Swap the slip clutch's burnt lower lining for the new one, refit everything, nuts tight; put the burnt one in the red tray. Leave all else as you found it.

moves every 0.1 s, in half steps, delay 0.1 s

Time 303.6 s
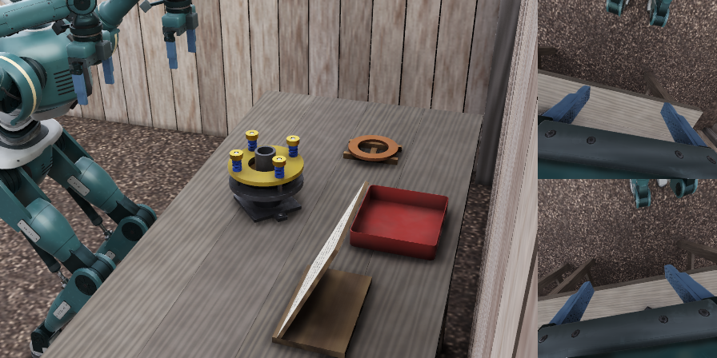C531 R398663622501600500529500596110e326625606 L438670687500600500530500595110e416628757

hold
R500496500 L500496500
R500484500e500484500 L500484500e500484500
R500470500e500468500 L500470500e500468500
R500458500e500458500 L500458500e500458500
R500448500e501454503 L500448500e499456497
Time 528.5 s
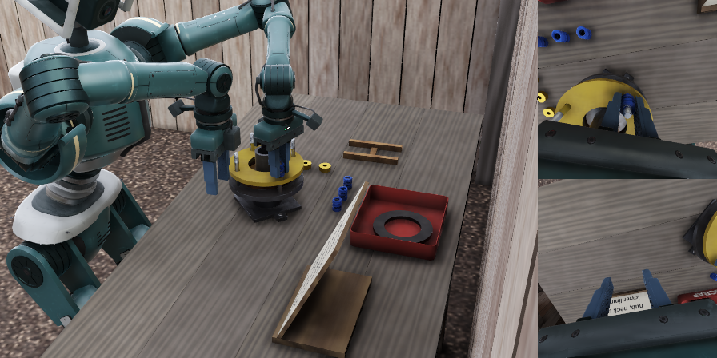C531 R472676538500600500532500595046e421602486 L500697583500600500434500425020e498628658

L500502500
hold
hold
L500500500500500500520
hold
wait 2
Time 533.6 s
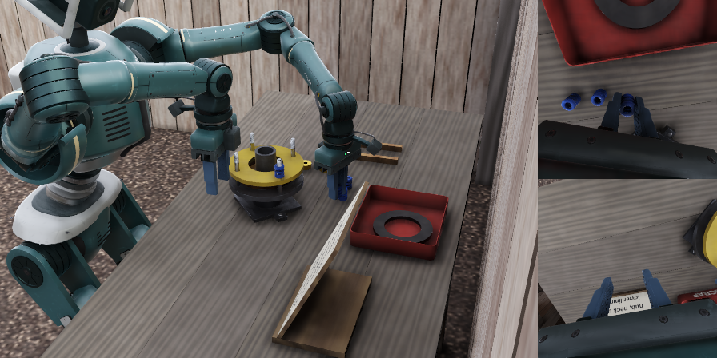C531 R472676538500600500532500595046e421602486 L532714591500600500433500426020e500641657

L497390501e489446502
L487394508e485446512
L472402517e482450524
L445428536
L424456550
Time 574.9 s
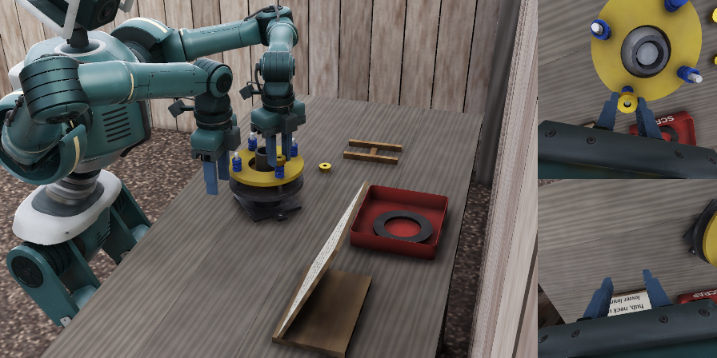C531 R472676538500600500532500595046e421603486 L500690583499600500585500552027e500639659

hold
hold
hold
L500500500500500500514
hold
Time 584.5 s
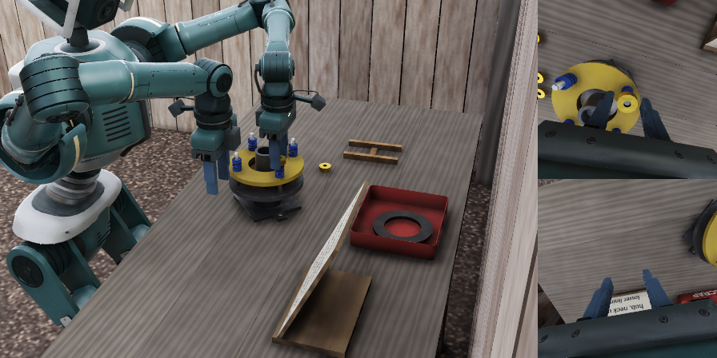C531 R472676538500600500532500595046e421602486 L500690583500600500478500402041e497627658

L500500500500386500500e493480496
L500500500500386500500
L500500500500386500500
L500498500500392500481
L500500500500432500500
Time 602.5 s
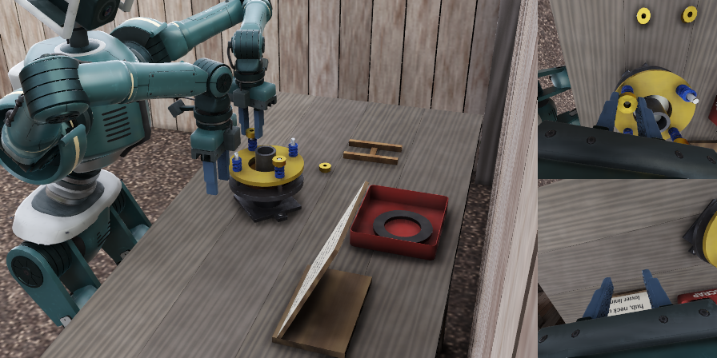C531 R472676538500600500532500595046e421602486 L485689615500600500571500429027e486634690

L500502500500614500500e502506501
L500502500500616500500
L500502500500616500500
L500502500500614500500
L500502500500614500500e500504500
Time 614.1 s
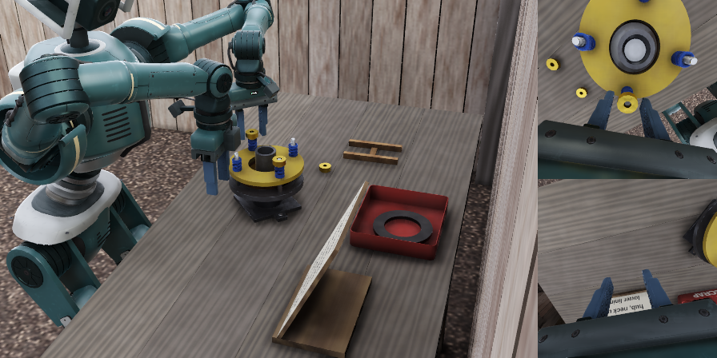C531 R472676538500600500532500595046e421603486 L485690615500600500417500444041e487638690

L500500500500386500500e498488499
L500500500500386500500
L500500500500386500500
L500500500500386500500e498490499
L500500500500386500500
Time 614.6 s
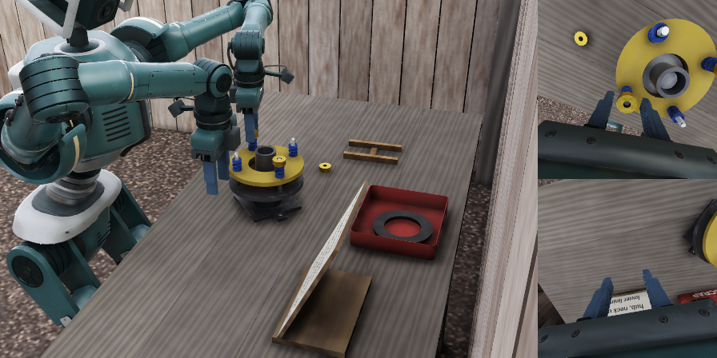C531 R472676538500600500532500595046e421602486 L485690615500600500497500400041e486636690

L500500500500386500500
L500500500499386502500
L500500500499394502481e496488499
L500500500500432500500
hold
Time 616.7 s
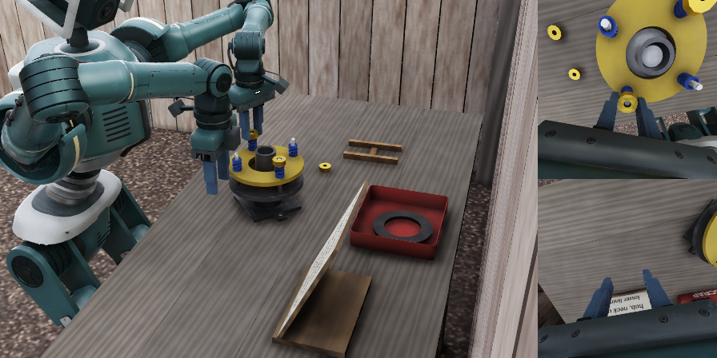C531 R472676538500600500532500595046e421602486 L485690615499600500421499439027e487638690

L501500498498614499500
L501500498498614499500
L501500498500614500500
L501500498498614499500e500504500
L499500497498616499500
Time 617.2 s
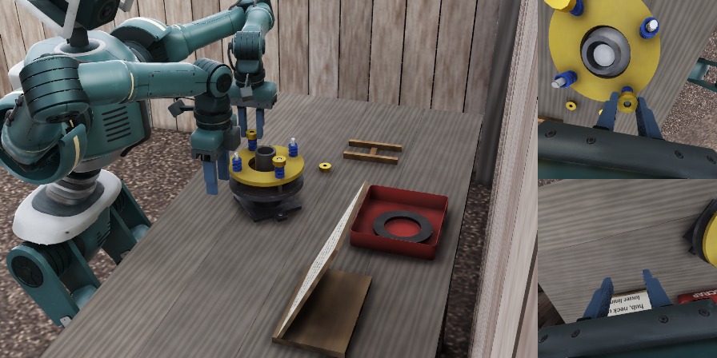C531 R472676538500600500532500595046e421602486 L485690615499600500407499538027e487640690

L499500497500616500500
L498500499498614499500e499504502
L498500499498614499500
L498500499500614500500
L498500499500616500500
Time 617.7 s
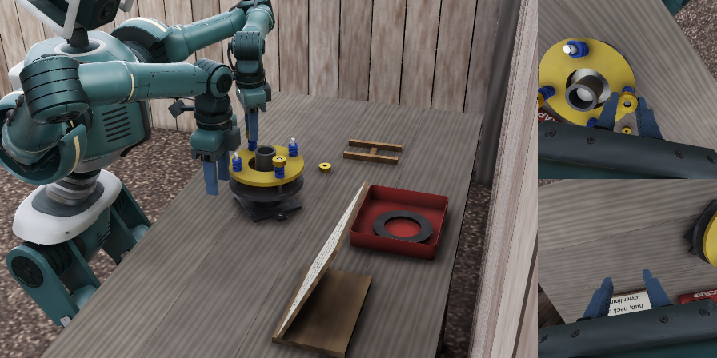C531 R472676538500600500532500595046e421603486 L485690615500600500488500599027e487641690

L500500500500614500500e501506498
L500500500500614500500
L500500500500614500500
L500500500500608500500e500502500
L500500500500568500500
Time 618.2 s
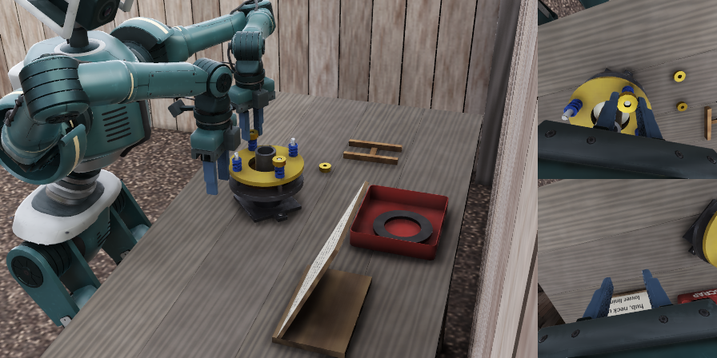C531 R472676538500600500532500595046e421602486 L485690615500600500581500559027e488644690

hold
hold
hold
L500500500500500500514
hold
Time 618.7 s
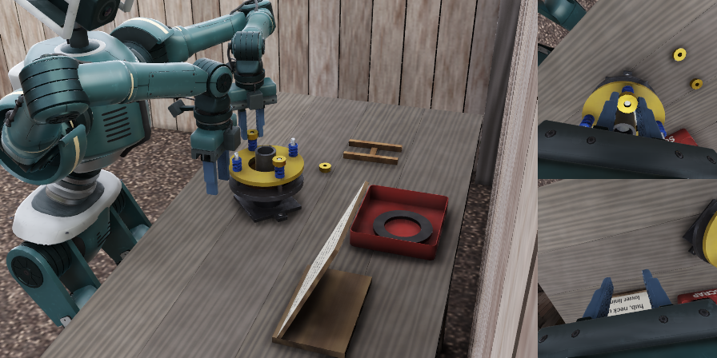C531 R472676538500600500532500595046e421603486 L485690615500600500594500533027e488644690

hold
hold
L500500500500474500500
L500500500500430500500
L500500500500398500500
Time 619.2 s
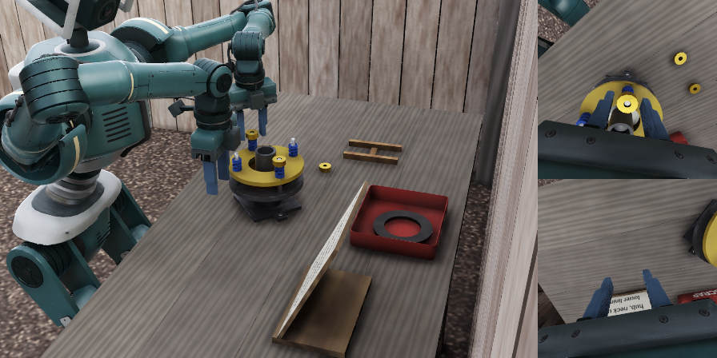C531 R472676538500600500532500595046e421603486 L485690615500600500589500546041e488644690

L500500500500388500500e498488503
L500500500500386500500
L500500500500384500500
L500500500500386500500
L500500500500386500500
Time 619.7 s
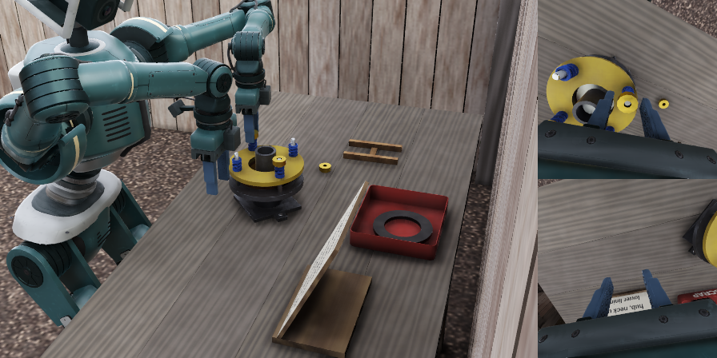C531 R472676538500600500532500595046e421602486 L485690615500600500505500600041e488642690

L500500500500386500500e498490503
L500500500498386499500
L500500500498386499500
L500500500500386500500
L500500500500386500500e498488499
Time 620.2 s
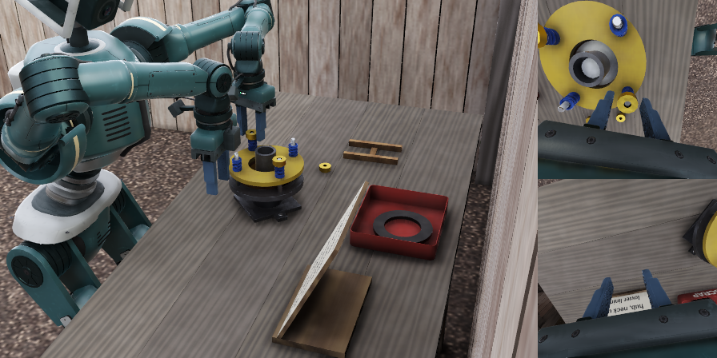C531 R472676538500600500532500595046e421602486 L485690615500600500416500554041e487640690

L500500500500386500500
L500500500500386500500
L500500500499384502500
L500500500500386500500e497488501
L500500500500386500500
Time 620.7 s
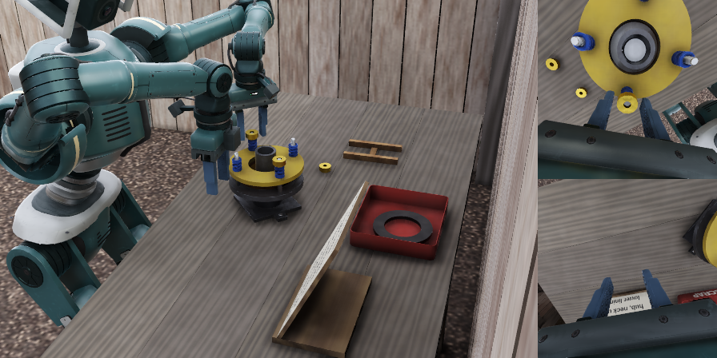C531 R472676538500600500532500595046e421602486 L485690615500600500417500444041e487638690

L498498499500386500500
L500500500500386500500
L500500500500386500500e497488501
L500500500500386500500
L500500500500386500500
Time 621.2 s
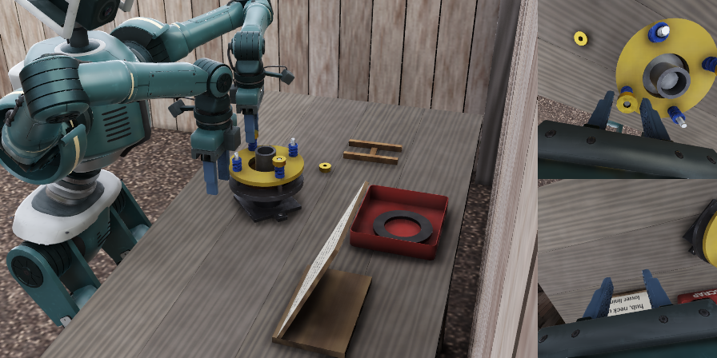C531 R472676538500600500532500595046e421602486 L485690615500600500497500400041e486636690

L500500500500386500500
L500500500500386500500e498490499
L500500500500386500500
L500500500500410500481
L500500500500456500500
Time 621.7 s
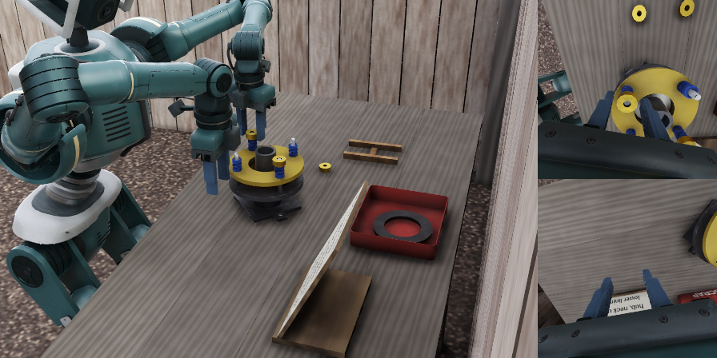C531 R472676538500600500532500595046e421602486 L485690615500600500585500447041e486634690

hold
hold
L500500500500500500500
hold
L500500500500526500493
L500500500500570500504
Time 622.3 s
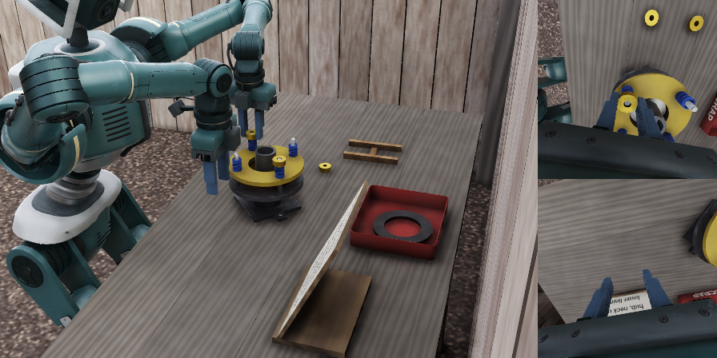C531 R472676538500600500532500595046e421602486 L485690615500600500589500455027e486634690

L500500500500602500500e500502500
L500500500500614500500
L500500500500614500500
L500500500500614500500
L500500500500614500500e501504498
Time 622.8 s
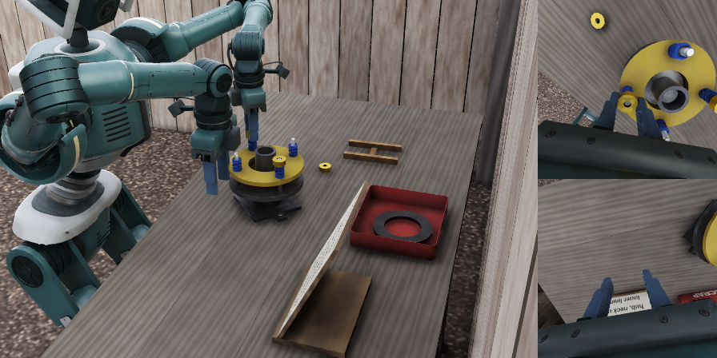C531 R472676538500600500532500595046e421602486 L485690615500600500505500400027e486636690

L501500498500614500500
L501500498500614500500
L501500498500616500500
L501500498500614500500e502504497
L501500498500614500500
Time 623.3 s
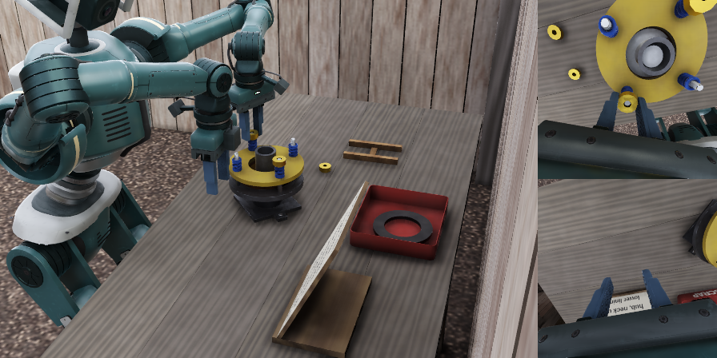C531 R472676538500600500532500595046e421602486 L485690615500600500421500439027e487638690

L501500498500614500500
L501500498500614500500
L501500498498616499500e500506500
L499500497498614499500
L499500497500614500500
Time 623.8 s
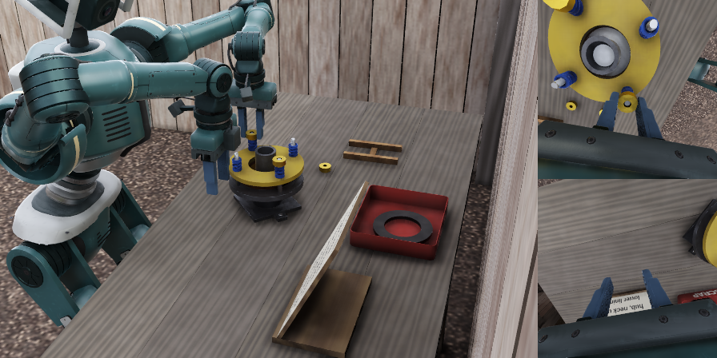C531 R472676538500600500532500595046e421602486 L485690615500600500408500538027e487640690

L499500497500614500500e502502501
L499500497498614499500
L498500499500614500500
L498500499500614500500
L498500499500616500500e502508501
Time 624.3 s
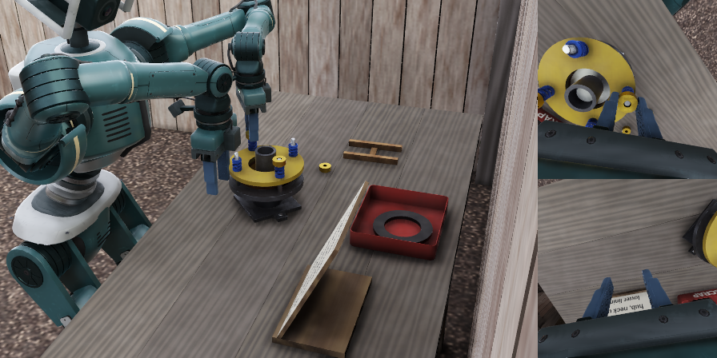C531 R472676538500600500532500595046e421603486 L485690615500600500488500599027e488641690

L498500499500616500500
L498500499500614500500e501504503
L498500499500614500500
L498500499500614500500
L500500500500590500500
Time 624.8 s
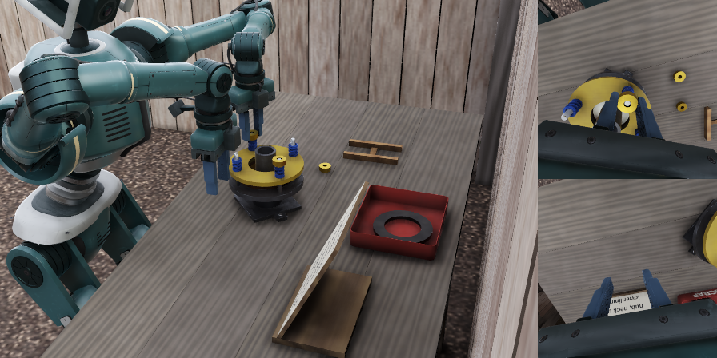C531 R472676538500600500532500595046e421603486 L485690615500600500580500560027e488643690

L500500500500546500500
hold
hold
L500500500500500500514
hold
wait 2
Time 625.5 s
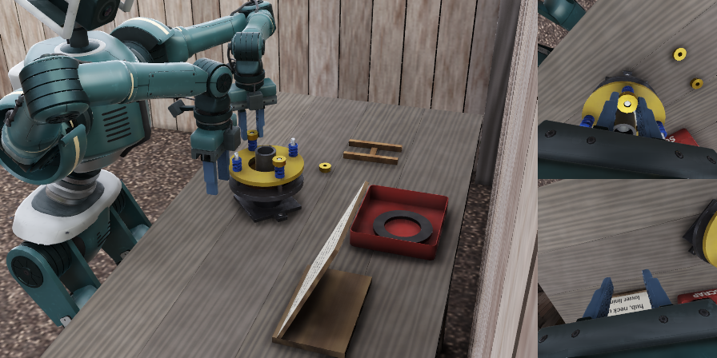C531 R472676538500600500532500595046e421602486 L485690615500600500595500532027e488645690

hold
hold
L500500500500492500500
L500500500500452500500e498488503
L500500500500410500500
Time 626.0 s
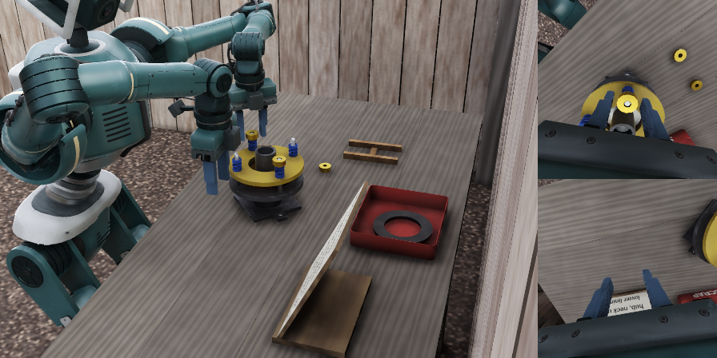C531 R472676538500600500532500595046e421602486 L485690615500600500592500538041e488645690

L500500500500388500500
L500500500499384502500
L500500500500384500500
L500500500500384500500e498490499
L498500499500384500500
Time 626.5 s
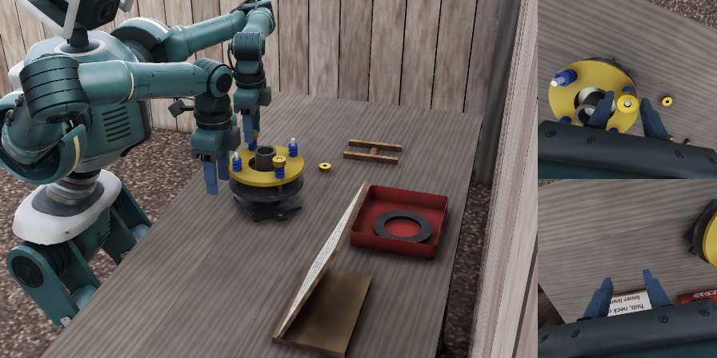C531 R472676538500600500532500595046e421602486 L485690615500600500515500599041e488643690

L500498500500384500500
L500500500500384500500e498490503
L500500500500386500500
L500500500500384500500
L500500500498384499500
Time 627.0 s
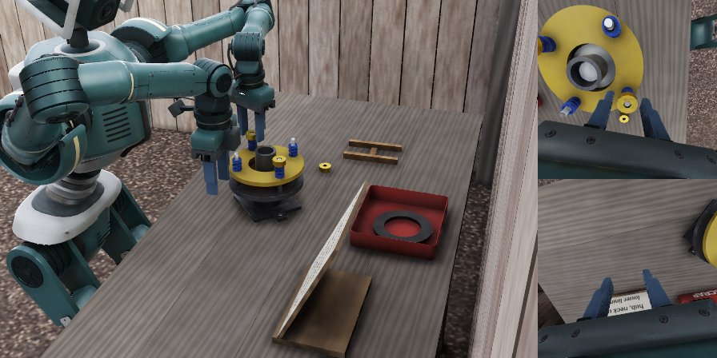C531 R472676538500600500532500595046e421603486 L485690615500600500421500561041e487640690

L500500500498384499500e496490502
L500500500500384500500
L500500500500384500500
L500500500500386500500
L500500500500384500500e498488499
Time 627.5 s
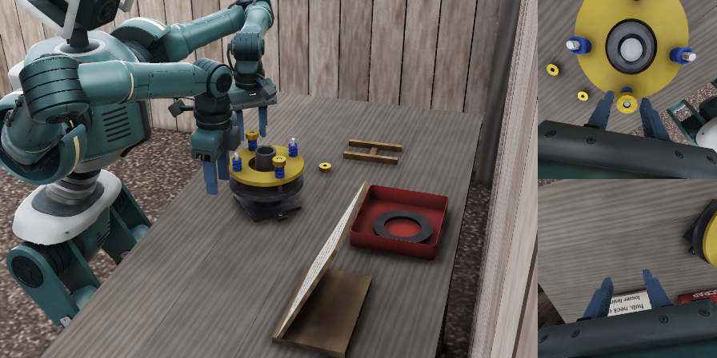C531 R472676538500600500532500595046e421602486 L485690615500600500413500450041e487639690

L500500500499382502500
L500500500499384502500
L500500500500384500500
L500500500500386500500e497488501
L500500500500392500460
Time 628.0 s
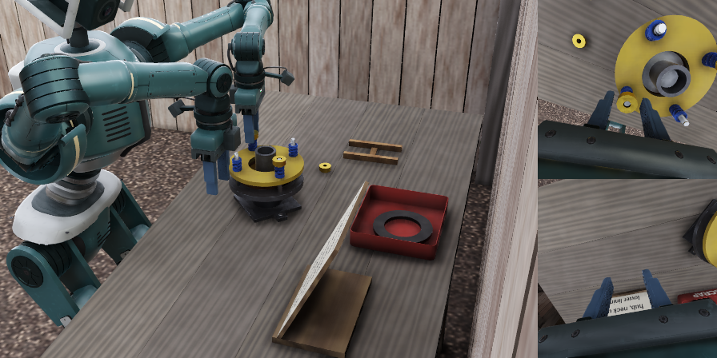C531 R472676538500600500532500595046e421602486 L485690615500600499492499400041e486637690

L500500500502432501500
L500500500502476501500
L500500500500496500500
L500500500500508500500
L500500500500546500500
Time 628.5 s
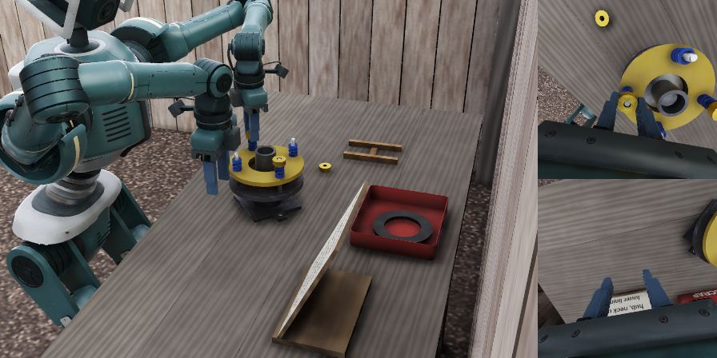C531 R472676538500600500532500595046e421602486 L485690615500600500532500405027e486635690

L500500500500588500500
L500500500500610500500e501504498
L500500500500614500500
L500500500500612500500
L500500500500614500500
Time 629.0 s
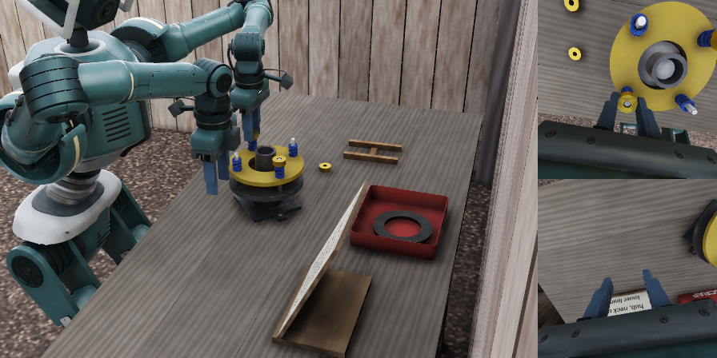C531 R472676538500600500532500595046e421602486 L485690615500600500450500413027e487637690

L500500500500614500500e501504498
L500500500500614500500
L500500500500614500500
L498500499500614500500
L498500499500614500500e501502498
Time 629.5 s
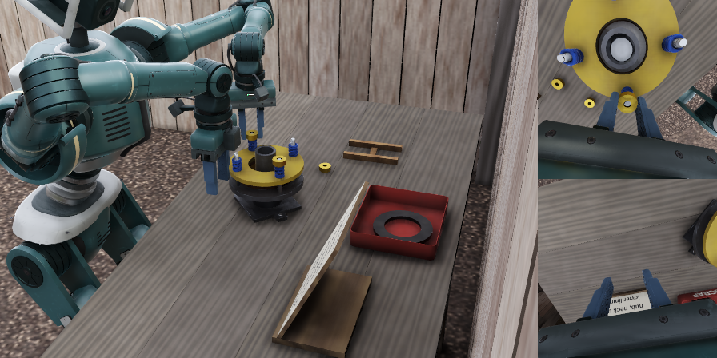C531 R472676538500600500532500595046e421602486 L485691615500600500400500500027e487639690

L498500499500614500500
L498500499500614500500
L498500499500612500500
L498500499500596500500
L498500499500580500500e500500500
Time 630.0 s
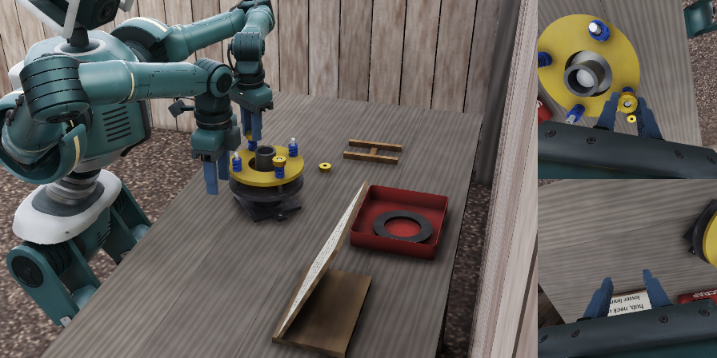C531 R472676538500600500532500595046e421602486 L485691615500600500448500585027e487641690

L498500499500572500500
L498500499500566500500
L498500499500542500500
L498500499500520500500
hold
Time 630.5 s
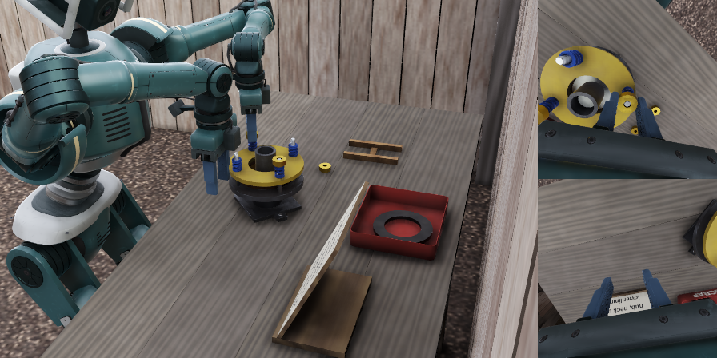C531 R472676538500600500532500595046e421603486 L485691615500600500494500600027e488642690

hold
L500500500500506500519
hold
hold
hold
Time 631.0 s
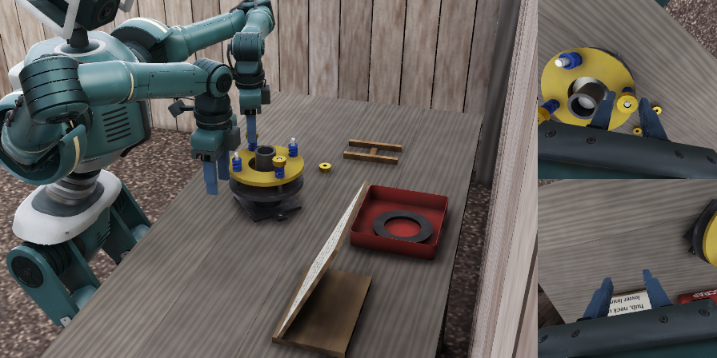C531 R472676538500600500532500595046e420603486 L485691615500600500496500600041e488642690

L500496500500500500500
L502476501500496500500
L508456503500484500500
L537456517500450500500
L570468532500416500500e480488527
